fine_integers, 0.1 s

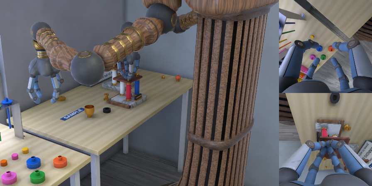R 523 -72 183, 9 -13 -99, 82 -56 15, 8, tips 0 -12 179, 13 -1 179, 2 15 180, -12 7 179. L 445 560 268, 0 0 -100, 0 -100 0, 69, tips 0 45 179, 44 0 179, 0 -44 179, -44 0 179. Base. Camera -778 1442 874, 58 -72 -37, -77 -63 2
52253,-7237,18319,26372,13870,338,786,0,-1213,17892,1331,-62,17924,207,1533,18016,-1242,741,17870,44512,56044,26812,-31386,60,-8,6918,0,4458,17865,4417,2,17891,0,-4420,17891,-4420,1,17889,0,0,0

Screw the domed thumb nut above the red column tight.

52239,-7191,17463,28812,8032,829,0,0,-924,17719,1090,281,17831,-88,1222,17838,-813,-738,17631,44564,56048,26788,-31373,59,-15,6968,0,4514,17908,4524,2,17920,0,-4526,17920,-4428,1,17919,-5,2,-3
